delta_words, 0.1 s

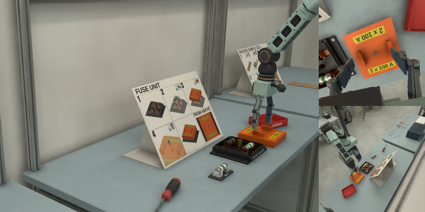R 434 535 1587, -1 100 1, 67 0 74, 99. Base. Camera 610, 1 29 96, 100 -2 0

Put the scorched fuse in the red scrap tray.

R left 25 up 18 near 19 cw 14 close 33 B500500500
